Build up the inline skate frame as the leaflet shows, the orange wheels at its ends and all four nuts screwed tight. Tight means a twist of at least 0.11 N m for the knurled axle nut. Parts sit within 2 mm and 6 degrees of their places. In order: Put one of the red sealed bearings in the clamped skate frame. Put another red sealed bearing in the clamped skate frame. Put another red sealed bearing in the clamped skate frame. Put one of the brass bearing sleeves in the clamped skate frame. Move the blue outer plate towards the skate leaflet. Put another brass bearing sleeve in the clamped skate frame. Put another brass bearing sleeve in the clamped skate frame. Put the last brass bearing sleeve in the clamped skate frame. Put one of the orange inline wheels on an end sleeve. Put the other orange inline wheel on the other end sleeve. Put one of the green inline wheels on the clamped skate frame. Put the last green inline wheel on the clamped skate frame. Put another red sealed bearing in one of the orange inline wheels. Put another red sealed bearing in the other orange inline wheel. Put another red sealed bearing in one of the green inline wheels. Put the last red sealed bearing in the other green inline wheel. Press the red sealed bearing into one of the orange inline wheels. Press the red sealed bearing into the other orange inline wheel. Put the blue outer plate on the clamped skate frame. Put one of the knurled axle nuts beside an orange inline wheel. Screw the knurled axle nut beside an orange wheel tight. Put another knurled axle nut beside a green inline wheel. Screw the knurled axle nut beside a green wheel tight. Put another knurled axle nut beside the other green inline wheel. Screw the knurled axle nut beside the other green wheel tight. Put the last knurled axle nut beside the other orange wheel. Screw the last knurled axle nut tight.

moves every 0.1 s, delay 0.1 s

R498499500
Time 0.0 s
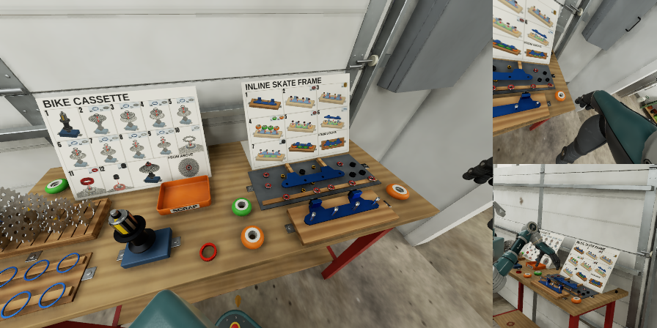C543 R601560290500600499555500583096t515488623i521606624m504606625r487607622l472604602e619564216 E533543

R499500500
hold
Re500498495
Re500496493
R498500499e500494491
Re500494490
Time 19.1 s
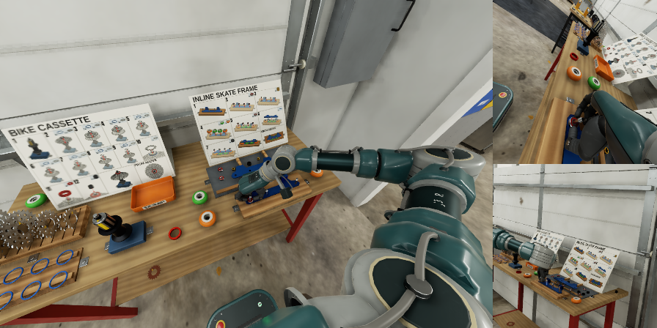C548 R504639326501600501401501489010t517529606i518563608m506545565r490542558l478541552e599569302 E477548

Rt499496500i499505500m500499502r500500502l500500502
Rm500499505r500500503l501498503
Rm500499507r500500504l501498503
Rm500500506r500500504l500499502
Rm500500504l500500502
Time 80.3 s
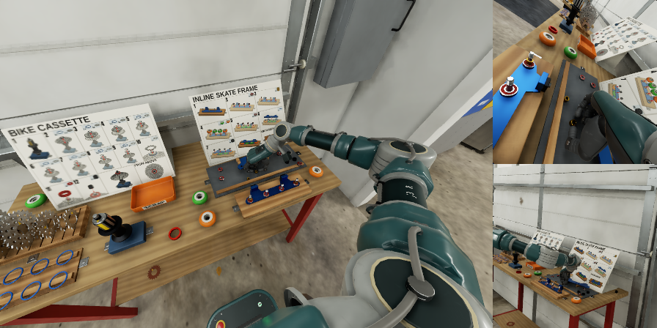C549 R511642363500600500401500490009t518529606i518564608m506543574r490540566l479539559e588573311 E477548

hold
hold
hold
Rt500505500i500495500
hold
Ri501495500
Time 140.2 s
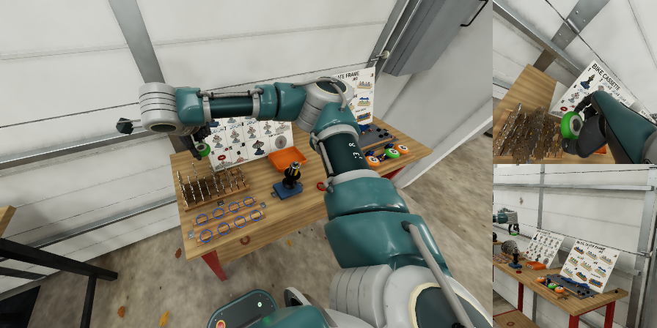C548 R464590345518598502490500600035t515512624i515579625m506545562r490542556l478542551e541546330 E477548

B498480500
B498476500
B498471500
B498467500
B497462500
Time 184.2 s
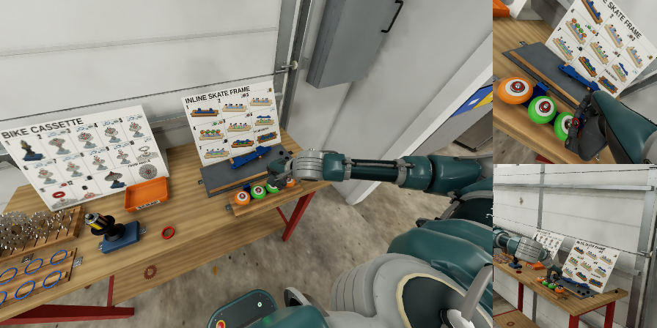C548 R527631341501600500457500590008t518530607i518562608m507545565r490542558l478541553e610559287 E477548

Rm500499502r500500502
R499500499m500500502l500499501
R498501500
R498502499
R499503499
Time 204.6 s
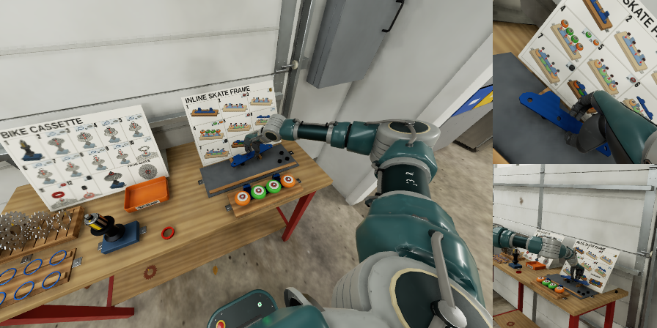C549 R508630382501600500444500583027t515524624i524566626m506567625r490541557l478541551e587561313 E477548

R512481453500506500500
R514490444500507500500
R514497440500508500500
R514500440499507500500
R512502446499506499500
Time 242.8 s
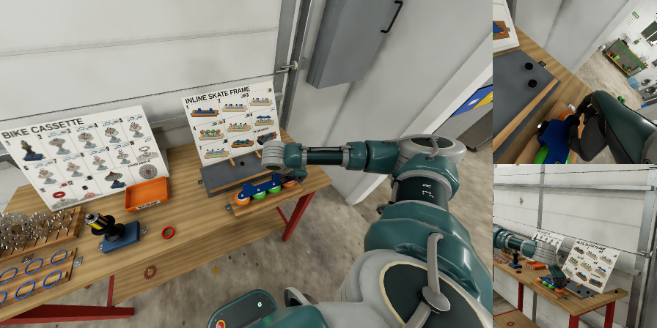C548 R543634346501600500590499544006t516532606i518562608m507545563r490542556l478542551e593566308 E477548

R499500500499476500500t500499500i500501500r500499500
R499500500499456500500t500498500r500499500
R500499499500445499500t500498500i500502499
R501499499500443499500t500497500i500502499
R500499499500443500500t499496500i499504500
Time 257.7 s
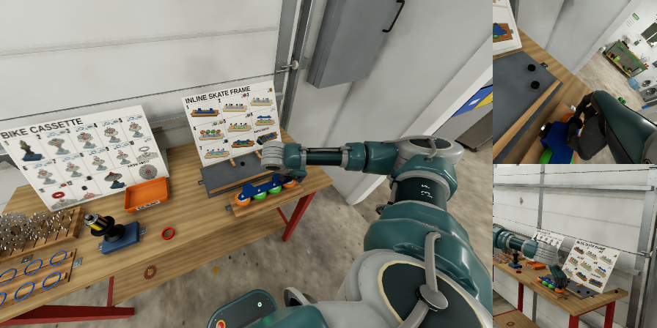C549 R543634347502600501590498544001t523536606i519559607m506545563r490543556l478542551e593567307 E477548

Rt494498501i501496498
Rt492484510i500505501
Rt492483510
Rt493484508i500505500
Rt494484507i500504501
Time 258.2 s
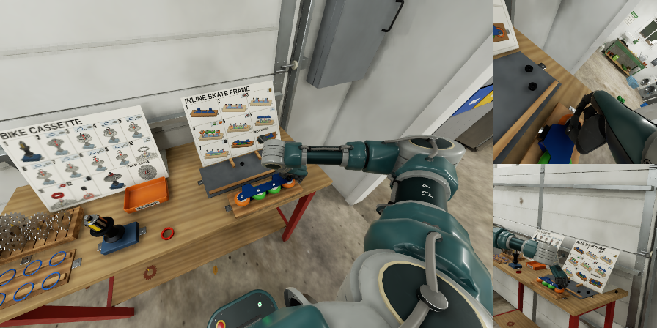C549 R543634347502600501590498543000t524546600i519561608m506545563r490543556l478542551e593567307 E477548

Rt492479508i499506500m500499502r500499501l500499501
Rt490476508i498505500m500499505r500497503
R496502492t490473508m500498507r500498506l501498505
Rt488471507m500499507l501499504
Rt491486502m500500506r500500503
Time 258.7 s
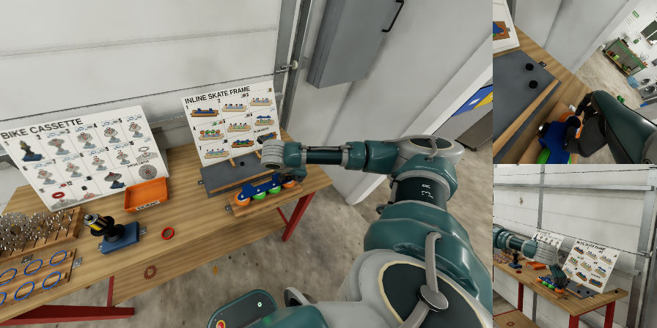C548 R543634346502600500590499543022t515519608i517568608m506543570r490540561l479540555e593567308 E477548

R501495500t500503499r500500502l500500502
R500491501500499500500t504509499r500500502
R499488502500494500500t504509499m500500501r500500502l500500502
R499488504500488500500t502505499r500500502l500500502
R499492507501480500500r500500502
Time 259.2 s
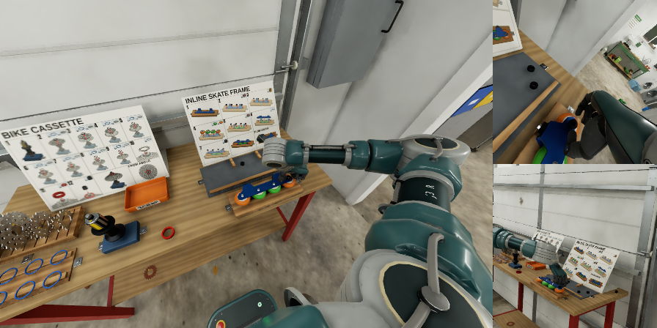C548 R543630347502600500586499551016t517524607i517568608m506543574r490540564l478540558e595565306 E477548

R500497511501474500500r500500502l500500502
R500499515500470500500
R500499519500468500500
R500499524500468500500
R500499527500468500500
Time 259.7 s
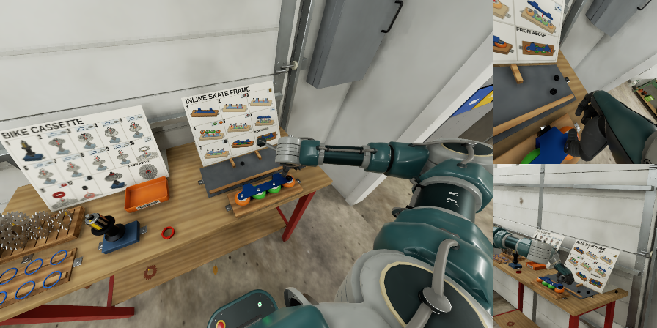C548 R543630357502600500548499587015t517525606i517568608m506543574r490540566l478540560e602563299 E477548

R500499531501467500500
R500499532501467501500
R501499533500468501500
R501499533500468501500e501495500
R500499533501468501500
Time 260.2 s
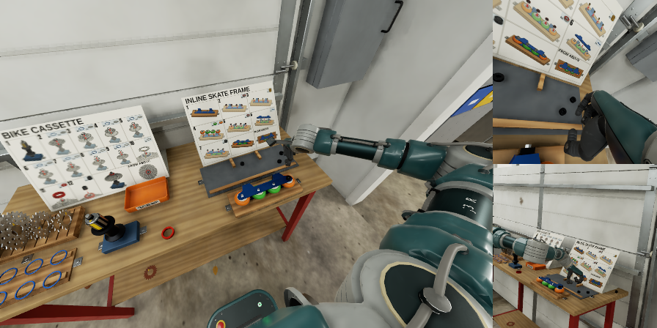C548 R543630372502600499498501600015t517525606i517568608m506543574r490540566l478540560e605562296 E477548

R500499532501468501500
R500500528501469500500
R500501526501470500500
R500506521501470501500
R500512518500471501500
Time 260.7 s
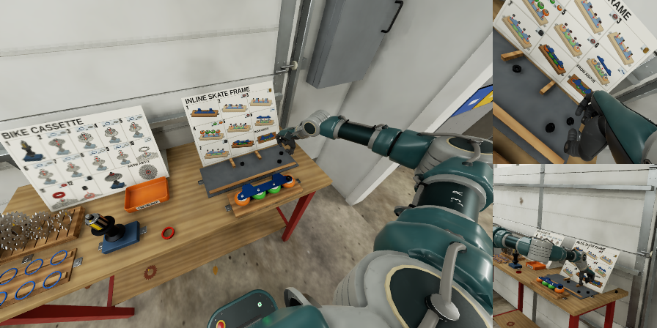C548 R544631387502600500445501583015t517525606i517568608m506543574r490540566l478540560e601562300 E477548

R500518514501472500500
R499521511501474500500
R499520506501480500500
R499513502501487500500
R499506500501494500500
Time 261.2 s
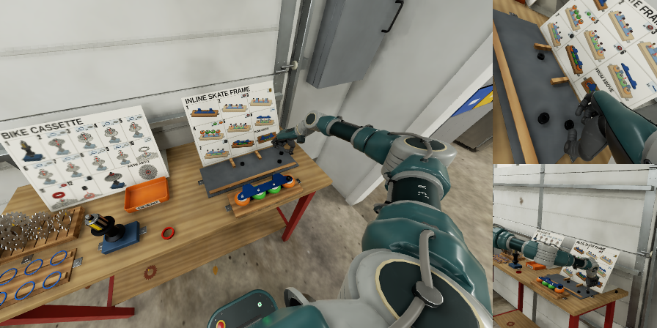C549 R544641394501600501415501552015t517525606i517568608m506543574r490540566l478540560e591569309 E477548

R500502499500498500500
hold
hold
hold
R499502498
R499505498
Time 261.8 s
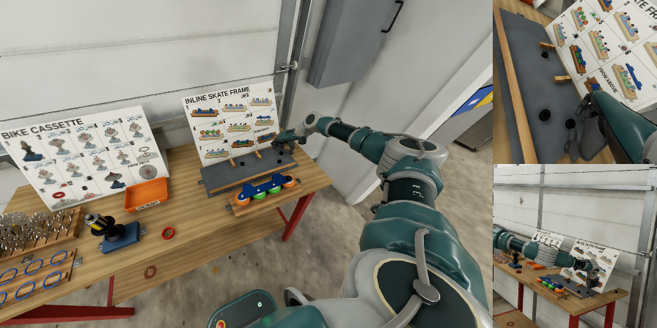C549 R544642394501600501413500549015t517525606i517568608m506543574r490540566l478540560e590570310 E477548

R499506499
R499506499
R500505499
R500503498
hold
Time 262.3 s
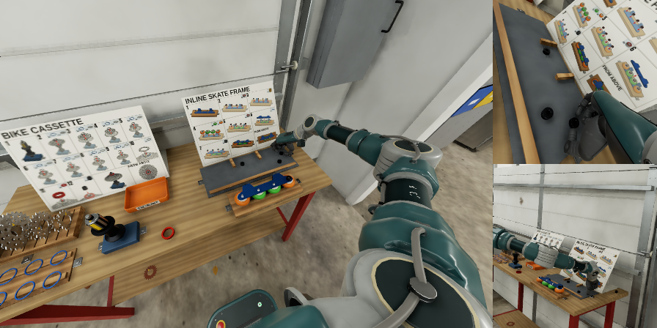C549 R544645394501600501413500549015t517525606i517568608m506543574r490540566l478540560e589572310 E477548

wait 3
Rt500503500i500497500
Rt500505500i500495500
Ri500495500
Ri501495500
Rt501502500i501495500
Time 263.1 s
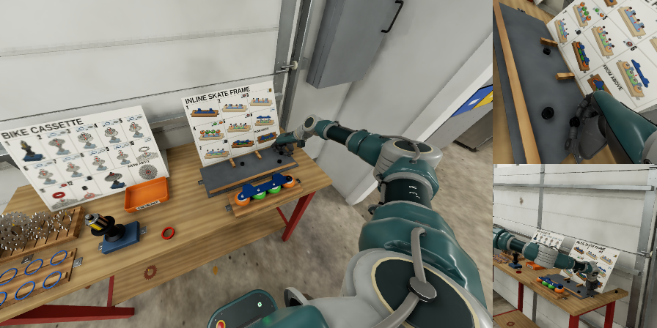C549 R544646394501600501413501549009t517529606i518564608m506543574r490540566l478540560e589572310 E477548

Rt500499500i500499499
Rt500500499i500498498r500500499
Rt500503498i500496497m500500497r500500497l501500498
Rt501505498i501495498
Rm500500497r500500497l501501497
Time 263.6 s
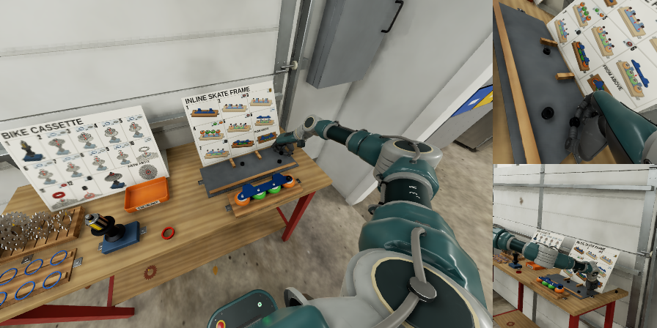C549 R544646394501600501413501549007t517530606i518561607m506543572r490540564l479540558e589572310 E477548

R499498499t500505499i501493498m500500497r500500497
R499494499t500505498m500500497r500500497l500500498e499496501
R499487498500499500500m500500497r500500497l500500498e500493502
R499476496500494500500m500500497r500500497l500500498
R498468493500487500500
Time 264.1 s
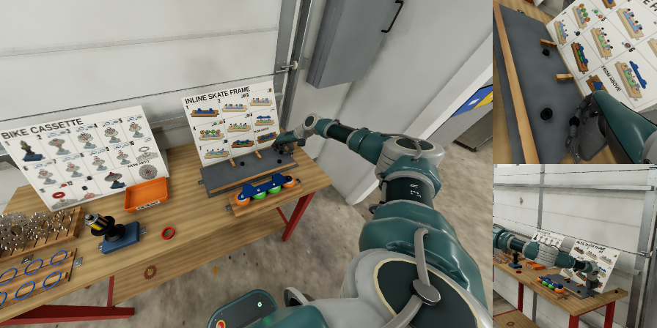C549 R544642394501600501412501548006t518531606i518561608m506544568r490540560l479540555e590569310 E477548

R496466490500479500500m500500497r500501498l500501498
R495470487500472500500
R494481482500468500500
R493491478500467500500m500501498r500501498l500501498
R491497474499467499500e488499509
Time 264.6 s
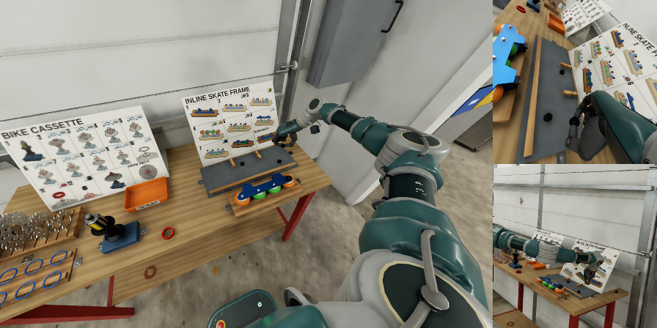C549 R542629388501600501400500505006t518531606i518561608m506544564r490541558l478541553e587567313 E477548

R490498471499466499500
R489499467499466500500i502492496r499502499
R489500465499467500500
R489500465499467500500
R488499465500466500500
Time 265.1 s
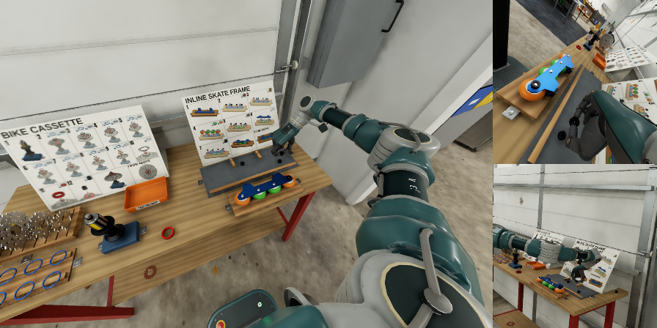C549 R538628374500600501412501453006t518531606i519561608m506545563r490543555l478542551e585567314 E477548

R488500465500466499500e494498505
R489500465499467499500
R489500466499467499500
R489500466499467500500
R490500469499467500500
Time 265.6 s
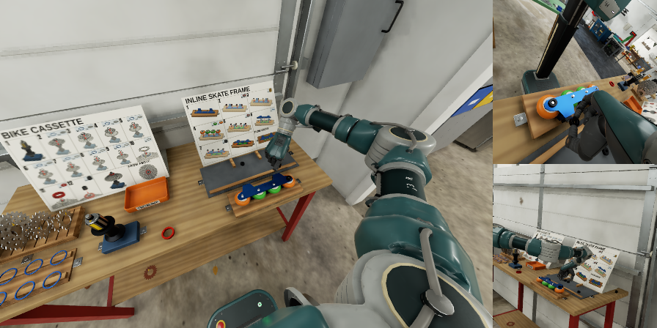C549 R531628355500600501460501408006t518531606i519561608m506545563r490543555l478542551e583567316 E477548

R491500472499467500500e491500506
R492500476500467499500e491498506
R493499480500467499500e489499507
R494502484500470500500e490501506
R496505488499474500500e491502505
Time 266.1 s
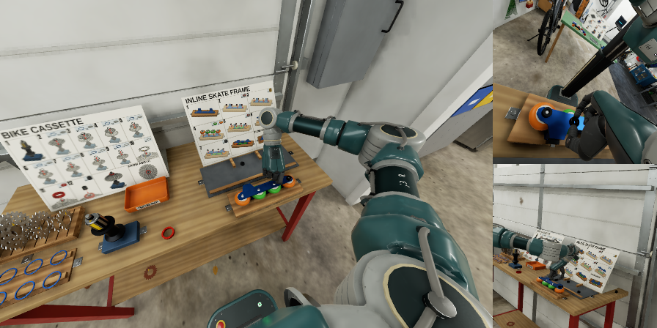C549 R528628343501600501514500401006t518531606i519561608m506545563r490543555l478542551e580566318 E477548

R498507492499483499500
R498507495500491499500
R499505497500496500500
hold
hold
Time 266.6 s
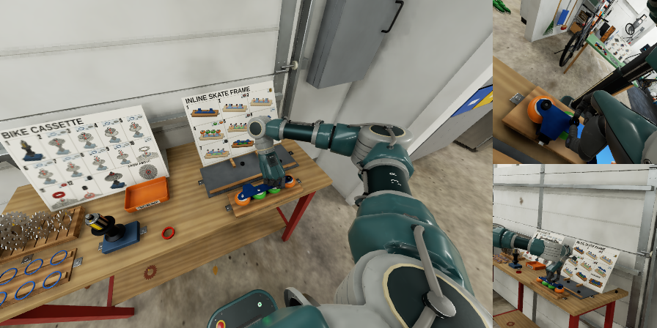C549 R527632340501600500541499409006t518531606i519561608m506545563r490543555l478542551e577568319 E477548

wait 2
R500500498
R500501498
R500502498
R499502499
R499502499501504500500
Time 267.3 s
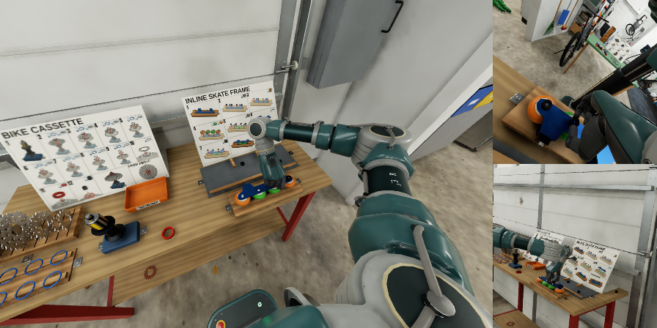C549 R527632340501600500541499409006t518531606i519561608m506545563r490543555l478542551e577568319 E477548

R499501500501523500500
R499500500500544500500
R499500501500555501500e526500483
R500500500501557501500
R500500500501557501500
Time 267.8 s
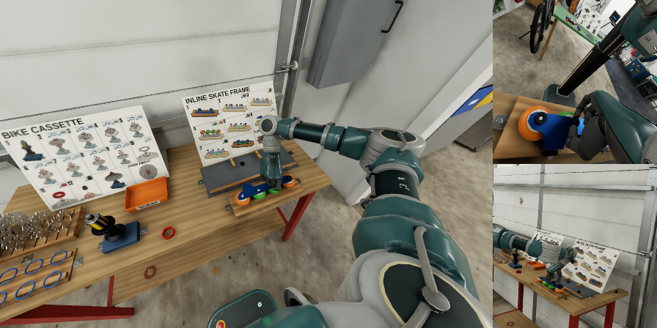C548 R526633340501600500480500402006t518532606i519562608m506545563r490543555l478542551e587568313 E477548

R500500500500557501500e536492470
R500500500500557500500
R500500500501557500500
R501500499501557501500
R501500499501556501500
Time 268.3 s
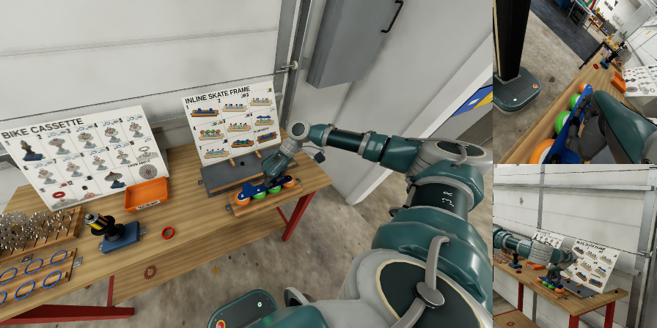C548 R527633341501600500406501466006t518531606i519561608m506545563r490543555l478542551e604563296 E477548

R500500499501549500500
R500500498501541500500
R500500498501536500500
R500500498500535501500
R500500498500534501500
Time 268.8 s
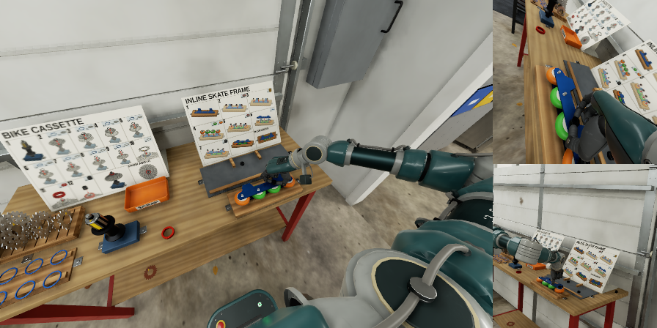C548 R527633341502600501410501543006t518531606i519561608m506545563r490543555l478542551e611560286 E477548

R499500498500534500500
R499500498500535500500
R499500498500538500500
R499500498501540500500
R499500498501545500500e485510524
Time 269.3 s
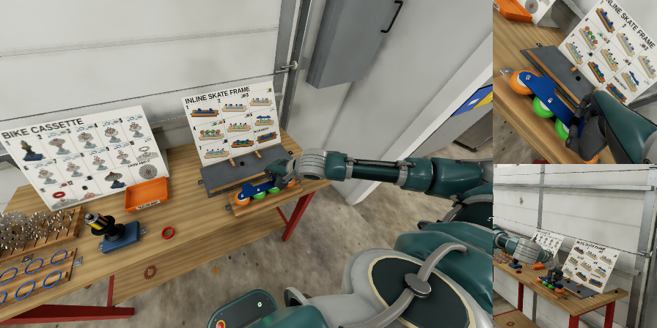C548 R528633341501600500448500585006t517532606i519561608m506545563r490543555l478542551e611560286 E477548

R499500498500551500500
R498500498500556499500
R498500498500557499500
R498500499500557499500
R498500499499557499500e458519535
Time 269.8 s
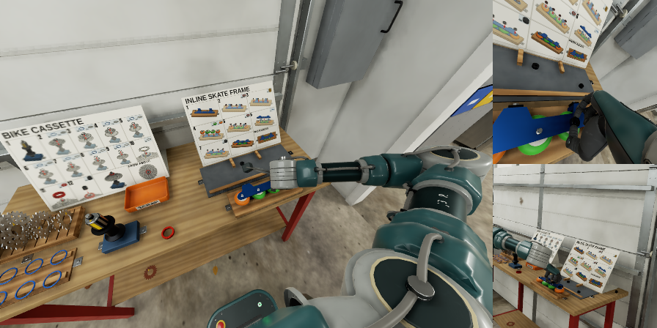C548 R528633340500600501536499593006t517531606i519561608m506545563r490543555l478542551e598569303 E477548

R498499499499543499500
R498499499499521499500
hold
hold
R499499499499499499500t501503498i500494497
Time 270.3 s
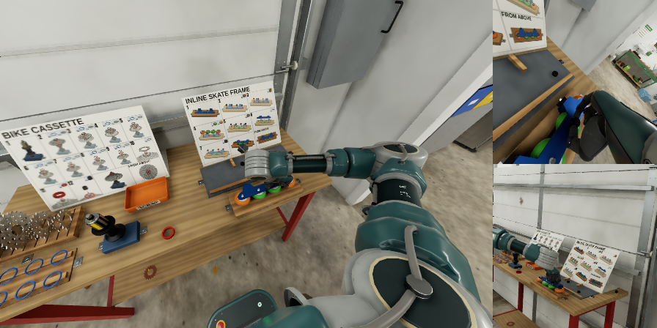C548 R528633340501600501582499557006t517531606i519562608m506545563r490543555l478542551e586575313 E477548

R499500499500495499500t500501499i500498499
R500500499500476500500t500499500i500501500
R500500500499456500500t500498500i501501500
R501499500499445500500t500497500i500502500
R501499499500443500500t500497501i500503500
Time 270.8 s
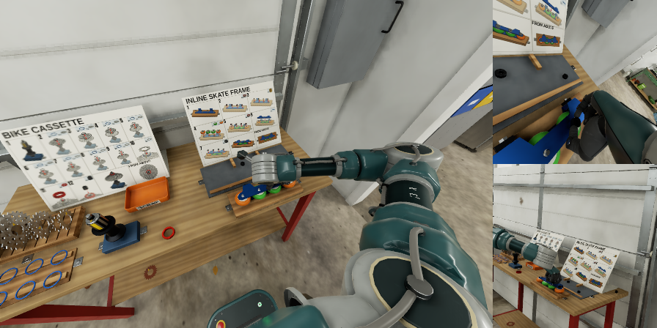C548 R528633340501600500559499581008t517530606i518563609m506545563r490543555l478542551e592572308 E477548

R500499499500443500500t499496501i500504500
R499499499500444500500t499496500
R499499499500450500500t500499499i500502499m500499504r500499502l500499501
R500500499500457501500i499501499m500499506r500498506l501498505
R499500499500461501500m500500507r500499504l500499503
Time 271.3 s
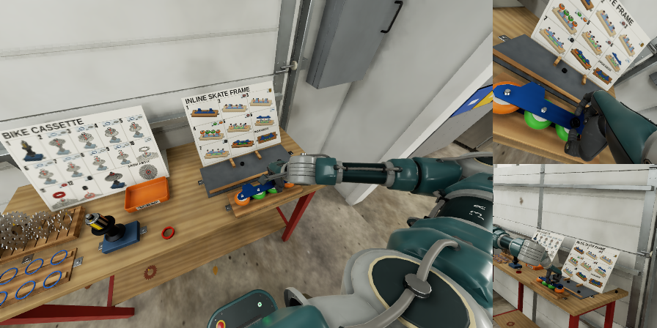C548 R527633341503600500458501591015t516525606i518567608m506544565r490542557l478542552e610561287 E477548

R499499500500463501500t501501500i499500500m500500506r500499507l501498505
R499499500500466501500m500500505l500500503
R499499500500467501500r500499505
R499499500500466500500m500500502r500500502l500500502
R499499500500465500500r500500501l501499502
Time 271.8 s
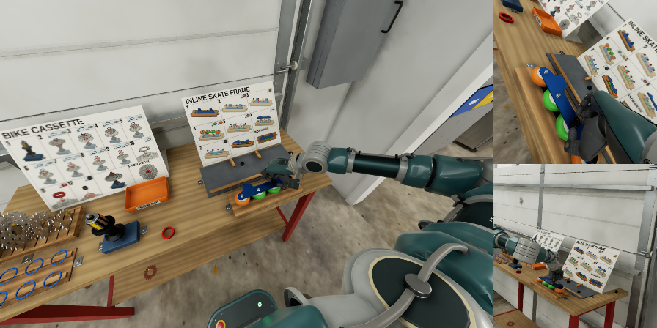C548 R527634341502600500416501553014t517526606i517568608m506543573r490541565l478540557e611560285 E477548

R498499499500464500500
R498499498500460501500e489506519
R498499498500453500500
R498499498500448500500
R498500498499445500500e470509537
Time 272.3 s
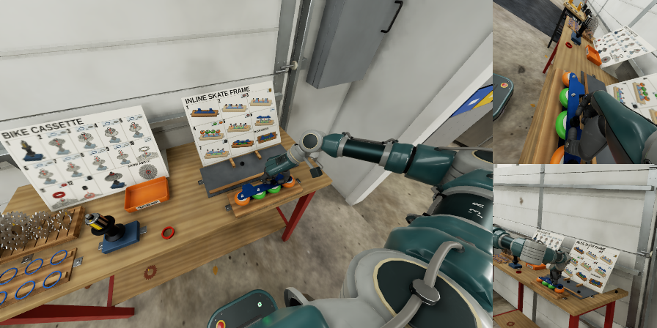C548 R527633341501600502403501476014t517527606i517568608m506543574r490540566l479539559e603564297 E477548

R498500497499443499500
R498499498500443499500
R499500497500443499500
R500500497500443499500
R500500497500443498500e466502524
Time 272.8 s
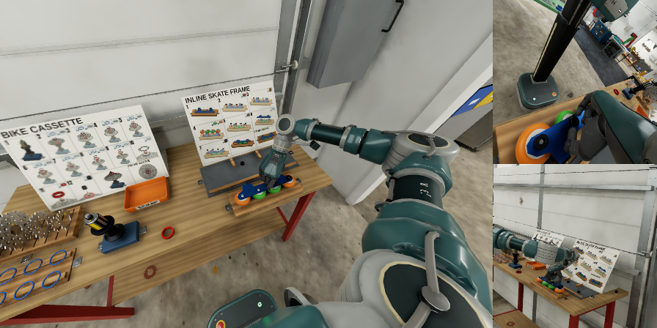C549 R526633340499600501469500405014t517527606i517568608m506543574r490540566l479539559e586568314 E477548

R500500498500443498500
R500500498500453498500
R501500498500475498500
R501500499501492499500
hold
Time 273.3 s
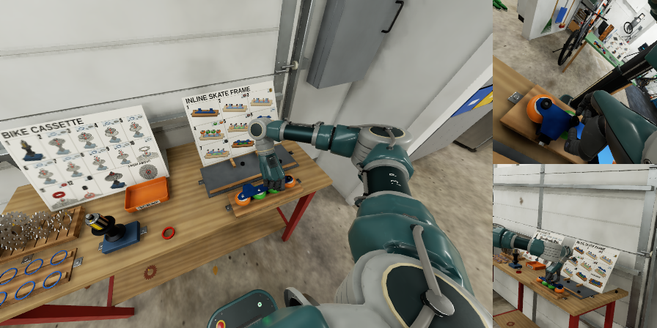C549 R527633340500600499540499408014t517527606i517568608m506543574r490540566l479539559e578568319 E477548

hold
R499500498500501499500t500505500i500495500
R499500498500502499500
R500499499500503500500i501495500
R500499499i501495500
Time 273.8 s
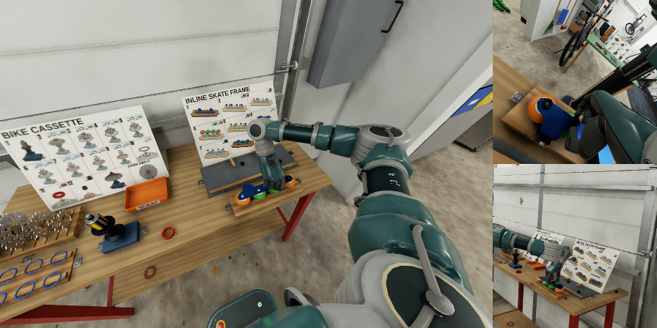C549 R527633340501600500540499408008t517530606i518564608m506543574r490540566l479539559e577568319 E477548

R500499499500502500500t500499499i500497498
R499500499501506500500t501504497i501494496m500500498r500500498l500500498
R499500500501524500500t501509495i502490494m500500497r500500497
R499499500500544500500t501510496i502489495m500500497r500500497l501500497e521498487
R500499500500554501500t501511496i502488495m500500497r500500497
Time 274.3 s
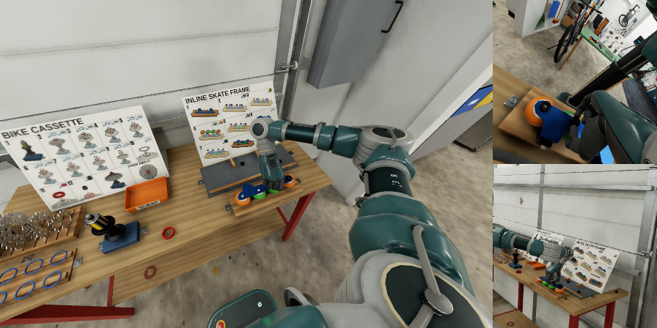C548 R527633340501600500516500401006t517532605i518562607m506544572r490540564l479539557e582568317 E477548

R500499500501556501500m500500497r500500497l501501498
R500499500501557500500m500500497r500500497l500501498
R500500500500557500500t502511495m500500497r500500497l500500498e535491470
R500500500500557501500i503488494m500500497l500500498
R500500500501557501500m500500497r500501497l500501498
